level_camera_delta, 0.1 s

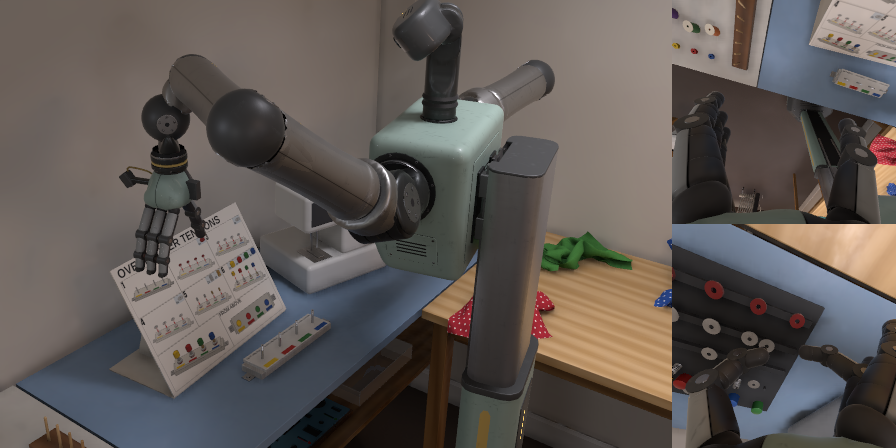R 357 978 2032, 0 100 0, -17 0 -99, 31, tips 0 -25 129, 23 102 129, 0 23 131, -23 98 133. L -266 619 1197, 0 100 0, 40 0 92, 126, tips 0 76 145, 23 -74 147, 0 -74 147, -23 -74 147. Base. Camera 1047, 1 43 90, 100 -2 0

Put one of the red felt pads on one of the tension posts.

R503508491500496500499t500500500i500500500m500500500r500505496 L500500500500500500500 B500500500
